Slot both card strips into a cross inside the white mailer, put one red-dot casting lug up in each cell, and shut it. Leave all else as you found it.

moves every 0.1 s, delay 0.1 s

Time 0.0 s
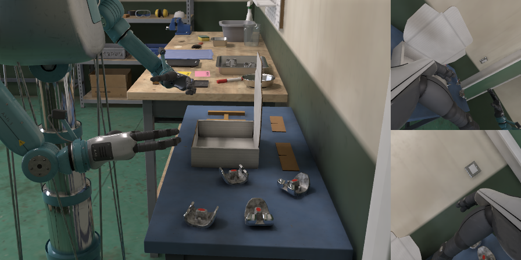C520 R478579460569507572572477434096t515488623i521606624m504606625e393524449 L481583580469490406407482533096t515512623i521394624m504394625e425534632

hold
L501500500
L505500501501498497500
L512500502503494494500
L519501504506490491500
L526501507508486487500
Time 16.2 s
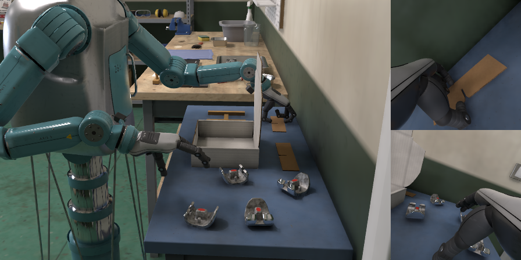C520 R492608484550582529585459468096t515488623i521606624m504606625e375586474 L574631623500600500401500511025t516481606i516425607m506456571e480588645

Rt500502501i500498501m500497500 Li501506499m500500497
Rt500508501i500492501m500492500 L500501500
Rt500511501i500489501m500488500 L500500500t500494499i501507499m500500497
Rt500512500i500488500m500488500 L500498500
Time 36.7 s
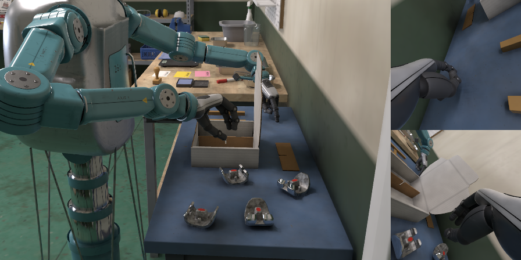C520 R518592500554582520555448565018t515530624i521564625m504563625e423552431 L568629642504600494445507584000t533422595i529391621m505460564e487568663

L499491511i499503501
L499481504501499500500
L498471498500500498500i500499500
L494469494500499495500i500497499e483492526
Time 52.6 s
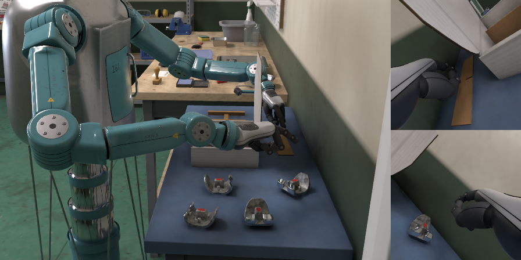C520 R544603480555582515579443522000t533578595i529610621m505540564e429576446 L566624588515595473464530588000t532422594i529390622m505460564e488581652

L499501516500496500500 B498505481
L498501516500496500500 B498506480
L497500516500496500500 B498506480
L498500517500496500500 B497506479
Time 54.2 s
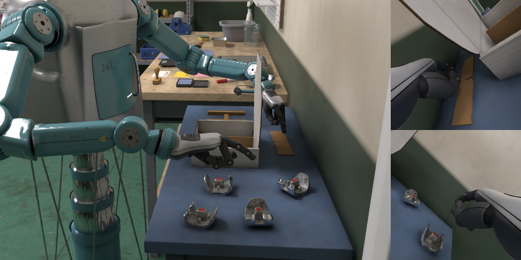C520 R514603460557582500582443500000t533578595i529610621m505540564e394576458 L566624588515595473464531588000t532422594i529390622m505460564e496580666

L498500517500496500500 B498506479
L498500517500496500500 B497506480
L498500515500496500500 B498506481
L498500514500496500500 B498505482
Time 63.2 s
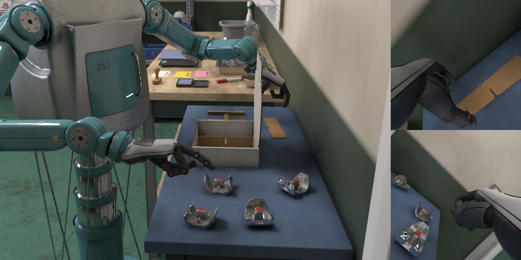C520 R493603451556582490581443486000t533578595i529610621m505540564e376576469 L568615622499600500400499500045t516497624i516416618m506457574e499573680

L500512500t500491489i499502498
Lt500496501i500506497m500500499
Lt499502501i500502497m500500501
Lt499500497i500499500
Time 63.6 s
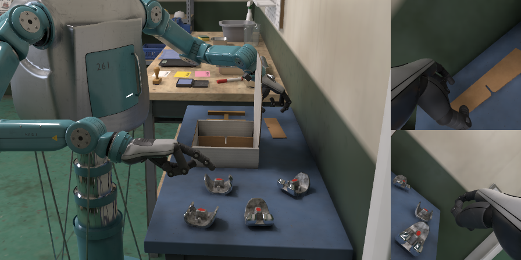C520 R493603451556582490581443486000t533578595i529610621m505540564e376576469 L568619622499600500400499500033t516487616i515421612m506457574e498574679

Lt500495495i500501501m500500499
Lt500491496i501506501m500500497
Rt500493508i499499501m500499504 Lt501490498i502509499m500500497
Rt497472524i496498502m500500523 Li501507498m500500497
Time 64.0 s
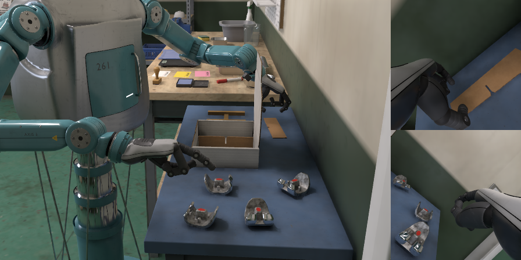C520 R493603451556582490581443486000t533578595i529610621m505540564e376576469 L568619622499600500400499500026t515481611i516424613m506457572e498574679

Rt491444531i494497502m499526552 Lt500497499m500500497
Rt485423520i494496502m499559554 Lt500498498i500502497m500500497
Rt486443507m499557534 Lt500499497i500501496m500500497
Rt490463496m500536508 Lm500500497
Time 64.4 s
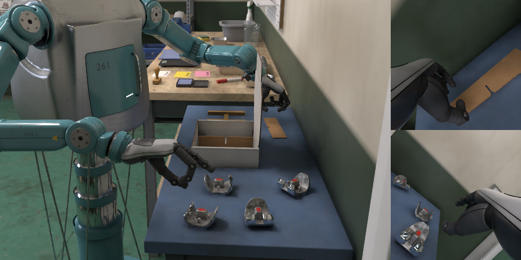C520 R493603451556582490581443486064t522513628i522607624m504577624e376576469 L568619622499600500400499500017t516476609i517430609m506457569e498574679

Rt495484496m500519499 Li500500499m500500497
Rm500511499 Lm500500497
Lm500500497
Lt500506500i499494500m500500509
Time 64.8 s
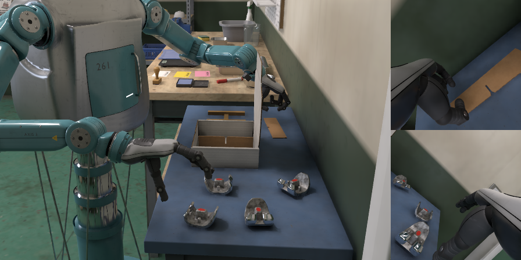C520 R493603451556582490581443486096t515489623i521606624m504605625e376576469 L568619622499600500400499500017t516475607i517430607m506457565e498574679

Rt500499500 Lt500510502i499490502
hold
Lt500505501
Lt500502500
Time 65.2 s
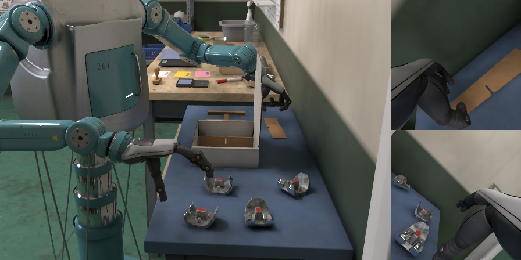C520 R493603451556582490581443486096t515488623i521606624m504606625e376576469 L568619622499600500400499500030t516484609i516421609m506457574e498574679

L500505500
L500514501
L500521501
L500522501
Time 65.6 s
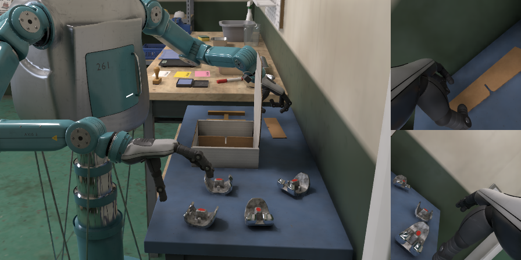C520 R493603451556582490581443486096t515488623i521606624m504606625e376576469 L568623622499600500400499500032t516485609i516420609m506457574e497576678

L500519500
L500515500
L500509500
hold
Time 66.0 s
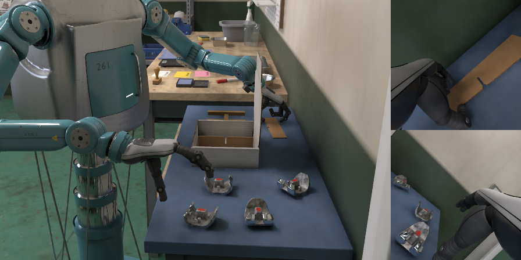C520 R493603451556582490581443486096t515488623i521606624m504606625e376576469 L568630622499600501400499500032t516485609i516421609m506457574e495579677

hold
Li499500501
hold
Lt501495498i501505499
L500503501
hold
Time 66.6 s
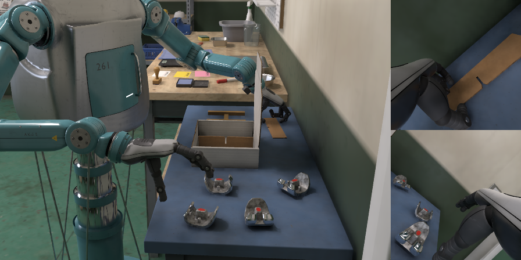C520 R493603451556582490581443486096t515488623i521606624m504606625e376576469 L569630622500600500400500500027t516482607i516424608m506457574e495579677

L499503500t500495500i500505500
Lt500499500i500505500
Lt500498499i500503499m500500499
Lt500497499i501504499m500500497
Lt500495499i501505499
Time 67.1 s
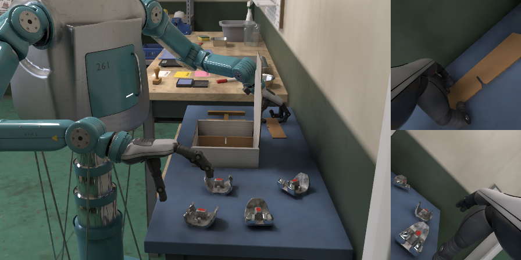C520 R493603451556582490581443486096t515488623i521606624m504606625e376576469 L569631622500600500400500500025t516481607i516426607m506457573e495579677

Lt500494499m500500497
Li501506499m500500497
hold
R501499504505501502500t500507501i500495501m500494500 Lt500493498i501507498m500500497
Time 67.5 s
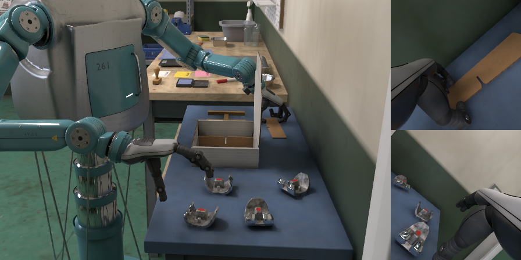C520 R493603451556582490581443486096t515488623i521606624m504606625e376576469 L569631622500600500400500500025t517481607i517425607m506457569e495579677

R502498512513504507500t500513501i500489501m500488500 L499501500
R503496521521507511500t500513501i500488500m500487500 L499499500t500492498i501509498m500500497
R504494528526509514500t500510501i500488500m500487500 L500497500
R504493531529510516500i500488500m500488500 L500494500t500491497i501510497m500500497
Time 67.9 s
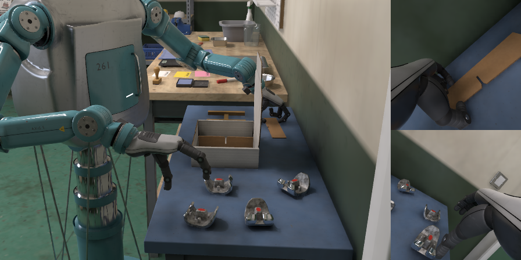C520 R494602460544589510586462465075t515501626i521591625m504592625e381579470 L568630622499600501400499500025t517481607i516425608m506456566e495579677

R503493533530511517500i500487500m500488500 L500491500
R503492536529512518500t500502498i500488500m500488500 L500488500
R502491538529513518500t500507499i500488500m500488500 L501482500t500491498m500499499
R503490538529513519500t500510499i500495500m500490500 L501473500e507486506
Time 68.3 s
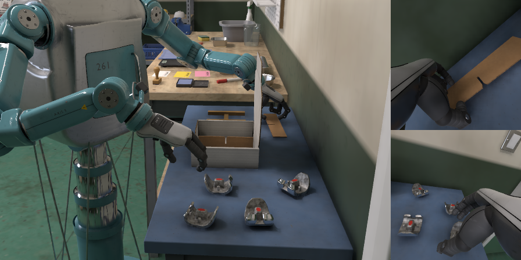C520 R495598476527586543581504442054t515507625i521576625m504576625e393580471 L568625622499600500400499500025t517481607i516425608m506456564e496577678

R504490537528512519500t500511500i500495500m500495500 L500462501e509481508
R505489533528512520500t500512500i500497500m500497500 L498453507498500501500
R506489527527511520500t500501500i500499500m500499500 L495449517495500504500
R508488522525510519500t500503500i500496500m500497500 L493449526493500506500e492476521
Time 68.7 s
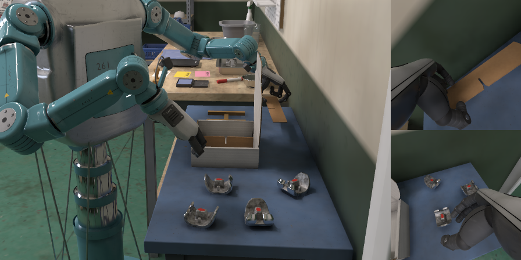C520 R496593491515568572563550440037t515518624i521571625m504570625e407580473 L567606625498600497400498500025t516481607i516426608m506456563e498567684

R508489518522508516500i500499500m500499500 L491451531492500507500e486489516
R507494516517506512500t500505500 L489452535491501508500e485500510
R506501518511503508500t500502500m500501500 L489452536491501508500
R504505516505502505500t500506499i500496499m500499499 L488453534491502508500
